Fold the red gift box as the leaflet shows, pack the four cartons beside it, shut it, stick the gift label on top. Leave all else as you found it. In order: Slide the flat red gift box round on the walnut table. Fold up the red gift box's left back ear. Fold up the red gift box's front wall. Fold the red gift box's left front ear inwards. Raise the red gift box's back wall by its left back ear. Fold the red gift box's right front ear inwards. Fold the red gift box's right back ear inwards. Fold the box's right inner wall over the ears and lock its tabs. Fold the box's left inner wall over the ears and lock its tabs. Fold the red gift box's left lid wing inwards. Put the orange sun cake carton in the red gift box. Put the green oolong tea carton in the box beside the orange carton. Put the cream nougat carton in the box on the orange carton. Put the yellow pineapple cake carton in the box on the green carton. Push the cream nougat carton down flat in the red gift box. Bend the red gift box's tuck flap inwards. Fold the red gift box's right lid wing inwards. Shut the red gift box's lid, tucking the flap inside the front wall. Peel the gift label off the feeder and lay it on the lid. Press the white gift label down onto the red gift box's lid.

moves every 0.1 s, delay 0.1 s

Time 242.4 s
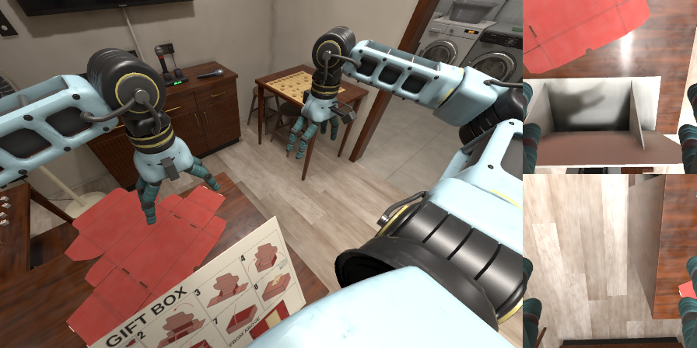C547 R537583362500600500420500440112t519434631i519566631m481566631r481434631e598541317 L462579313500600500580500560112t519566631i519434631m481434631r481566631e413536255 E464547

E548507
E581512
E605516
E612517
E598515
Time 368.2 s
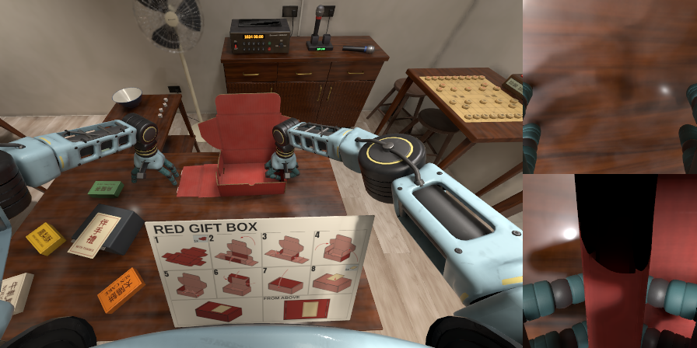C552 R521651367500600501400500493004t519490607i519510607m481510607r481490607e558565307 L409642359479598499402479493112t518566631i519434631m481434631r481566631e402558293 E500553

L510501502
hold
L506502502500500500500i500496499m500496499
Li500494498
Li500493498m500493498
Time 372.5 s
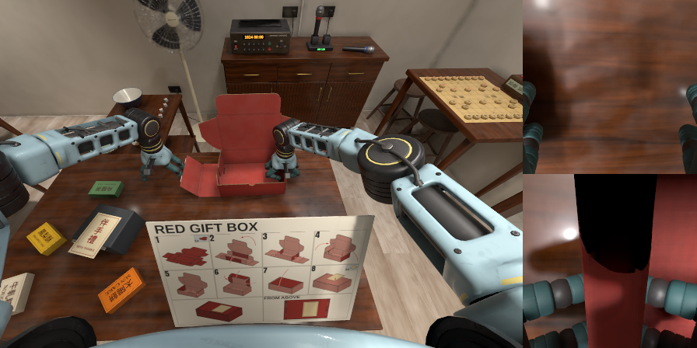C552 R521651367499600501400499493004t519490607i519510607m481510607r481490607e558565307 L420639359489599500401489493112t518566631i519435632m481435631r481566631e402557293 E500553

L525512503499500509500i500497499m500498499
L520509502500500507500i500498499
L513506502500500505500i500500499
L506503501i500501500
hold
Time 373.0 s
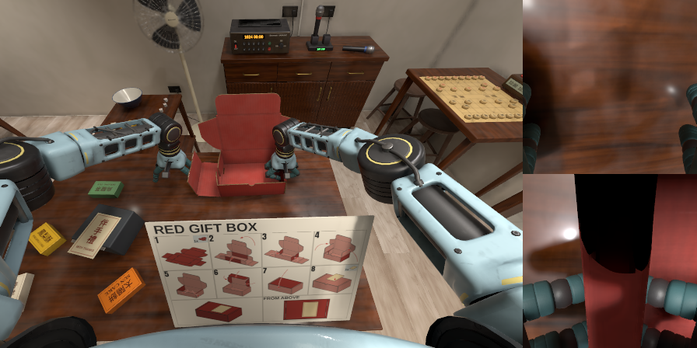C552 R521651367500600501400500493004t519490607i519510607m481510607r481490607e558565307 L426642360481598499402481493112t518566631i519434631m481433631r481566631e408559297 E500553

Lm500499500
hold
L503500501500500499500t500496500i500505500m500505500r500494500
L508497502500500492500
L514493502501500485500t500496500i500504500m500506500
L516491502501500480500t500496500i500504500m500505500r500495500
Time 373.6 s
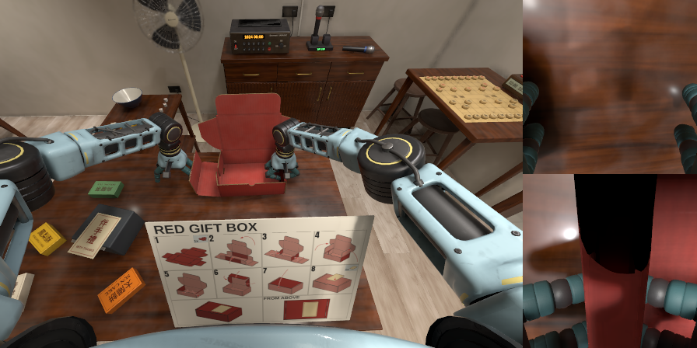C552 R521651367499600501400500493004t519490607i519510607m481510607r481490607e558565307 L428641360487599499401487493106t518562631i519440632m481439631r481561631e407559296 E500553

L515489503501500478500t500496500i500504500m500505500r500495500
L515490503501500476500t500496500m500504500r500495500
L516491503502500474500t500496500i500503499m500504500r500495500
L518492503502500473500t500496500i500503499m500504500r500495500
L520493503502500472500t500496499i500503499m500504499r500495500
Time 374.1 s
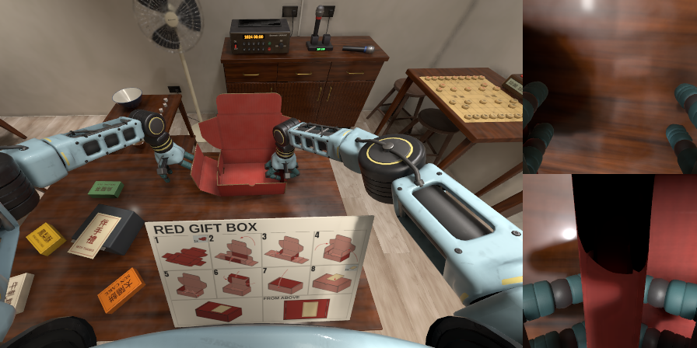C552 R521651367499600501400499493004t519490607i519510607m481510607r481490607e558565307 L435637360520598502402520493092t518555632i519447632m481446632r481554631e401561291 E500553

L522494503502500472500t500496499i500503499m500503499r500495500
L524495503502500473500t500496500i500504500m500504500r500495500e495512492
L526495503502500475500t500494500i500504500m500505500r500495500e498512495
L528495503501500476500t500494500i500505500m500505500r500495500e502512499
L531495503501500479500t500495500i500504497m500504498r500495499
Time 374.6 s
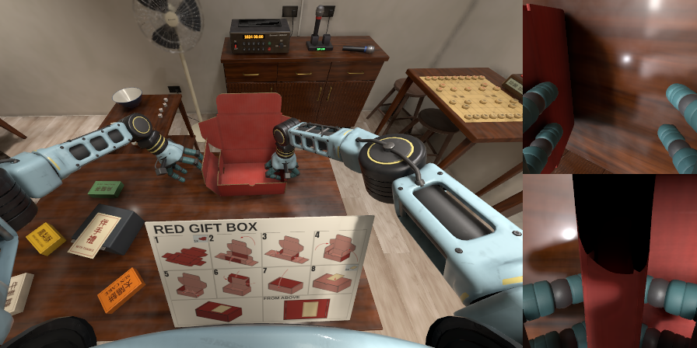C552 R521651367499600501400499493004t519490607i519510607m481510607r481490607e558565307 L445634361553585504416553494076t518548631i519455631m481455631r481547631e399565289 E500553

L534496504501500481500t500495497i500504494m500504494r500495496
L536495504501499484500t500494494i500504491m500504491r500495493
L537494504501499487500t500494491i500504491m500503491r500495491
L538495503500500490500t500495491i500504492m500504492r500495491
L538496503t500495492i500505493m500505493r500494492
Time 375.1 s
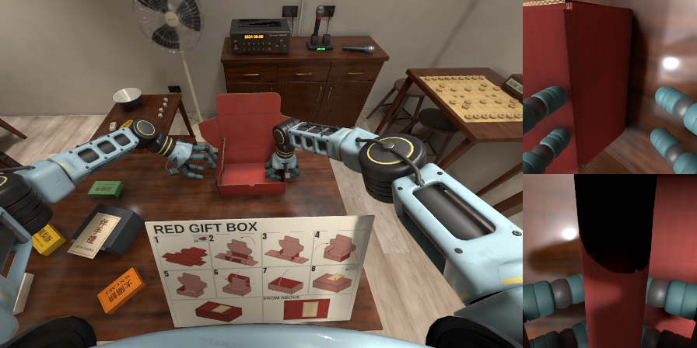C552 R521651367499600501400499493004t519490607i519510607m481510607r481490607e558565307 L459631362570571506429570495059t518539623i519463621m481462622r481539623e402570289 E500553

L536501503500500499500t500494494i500505494m500506494r500493494
L533505503500500505500t500493494i500506494m500506494r500493494
L525510503499500512500t500493494i500505495m500506495r500493494
L517514502499500518500t500494495i500504496m500505495r500494495e514487515
L510516502499500522500t500496496i500503497m500504496r500496496
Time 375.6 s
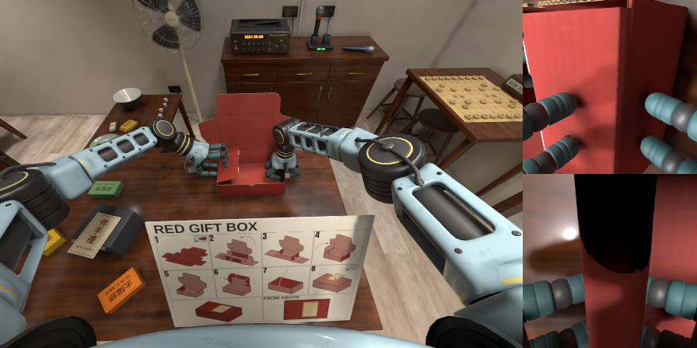C552 R521651367499600501400500493004t519490607i519510607m481510607r481490607e558565307 L471633363565576505424565494040t519529613i519472612m481471613r481529614e407569294 E500553

L505517502499500524500t500499500i500501500m500501500r500500499
L504518502498500525500t500499501i500503500m500503500r500497500
L503518501498500526500t500498501i500504500m500504500r500496500
L502516501498500525500
L500515502499500523500t500498499m500502500r500497500
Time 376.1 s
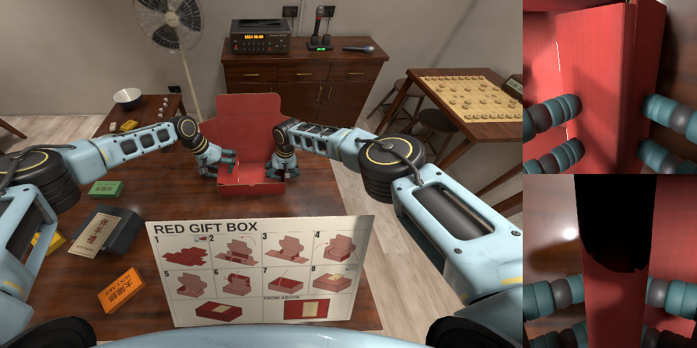C552 R521651367500600501400500493004t519490607i519510607m481510607r481490607e558565308 L471639363537593503407537493034t518526612i519476611m481476611r481526612e414564300 E500553

L499513502499500520500
L498512502499499518500
L498510501499499517500t500497497i500503497m500503497r500495497
L497509501499500515500t500496498i500504497m500504497
L497508501499500513500t500496497m500505496r500495496
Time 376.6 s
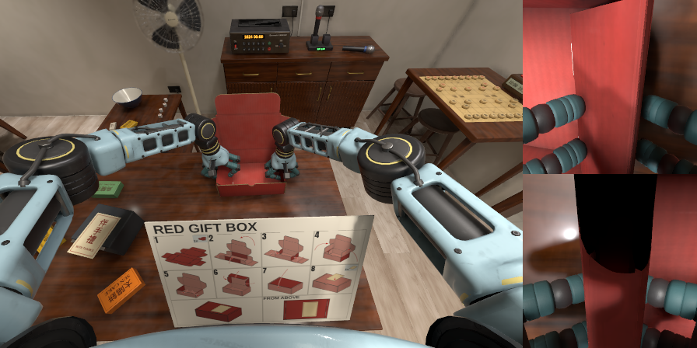C552 R521651367499600501400500493004t519490607i519510607m481510607r481490607e558565307 L469643363514599501401514493029t518524610i519478609m481478610r481523611e422562303 E500553

L496507501499500510500t500493496i500507496m500507496r500492495e513497505
L496506501500500508500t500494497i500507497m500507497e511495505
L496506501500500507500i500507497r500494497e508497503
L497505501500500506500
L497505501r500497499
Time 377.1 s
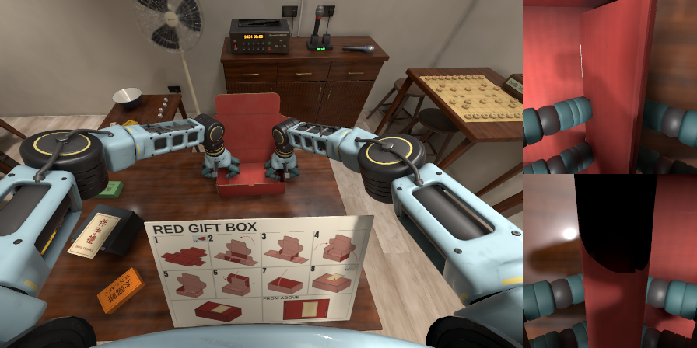C552 R521651367499600501400499493004t519490607i519510607m481510607r481490607e558565307 L467645363502600501400503493019t518518607i519483607m481482607r481518607e426560305 E500553

L498504501499500503500
hold
Lr500498500
hold
hold
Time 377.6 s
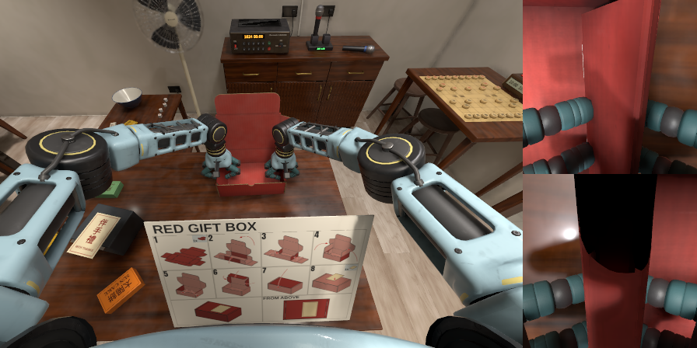C552 R521650367499600501400499493004t519490607i519510607m481510607r481490607e557565307 L467645363500600500400500493018t518518607i519483607m481483607r481517607e427560305 E500553

L498505501500500503500t500495497i500509495m500509495r500493497
L498506501500500506500t500494497i500510494m500510494r500492496
L498506501499500506500i500510494
Lt500495497r500493497
L500504501i500508495m500508495r500493497
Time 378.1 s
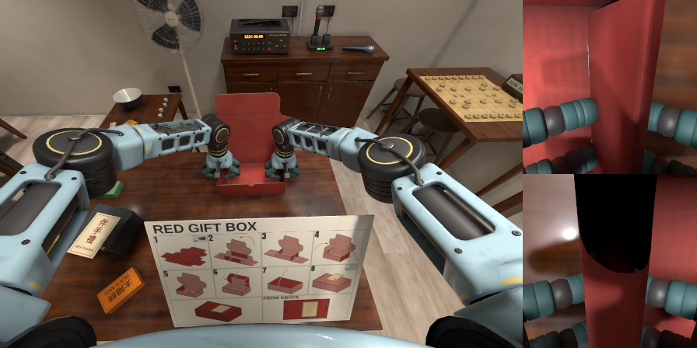C552 R521650367499600501400499493004t519490607i519510607m481510607r481490607e558565308 L467646363495600500400495493013t518516607i519486606m481486606r481515606e430561306 E500553

L500504501500500501500t500495496i500509494
Lm500509494r500492496
Lt500495495i500509493
Lt500494495i500509493m500509493r500492496
Li500510493m500509493r500491496
